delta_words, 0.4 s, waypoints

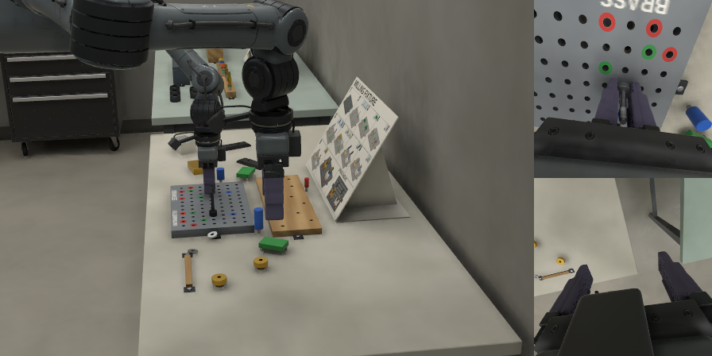R 0 486 1179, 0 100 0, 4 0 -100, 94. L -168 756 1929, 0 100 0, -5 0 100, 17. Base. Camera 793, -1 35 93, 100 2 0

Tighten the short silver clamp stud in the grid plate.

R right 0 L down 1 cw 54 close 17 B500500500
